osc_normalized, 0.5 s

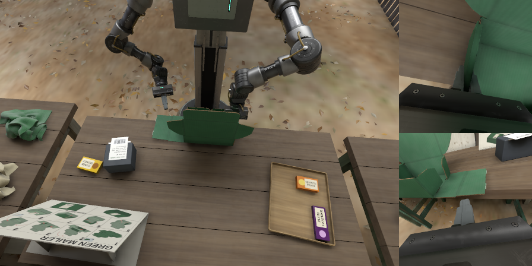R 389 -215 822, 90 29 -34, 30 -95 0, 0. L 508 151 834, 38 1 -92, 1 -100 -1, 9. Base. Camera 1091 24 1690, -54 -4 -84, -9 100 1

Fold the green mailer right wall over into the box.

[0.143, 0.031, -0.271, 0.000, 0.000, 0.000, 0.98, 0.000, 0.000, 0.000, 0.000, 0.000, 0.000, 0.99, 0.000, 0.000, 0.000]
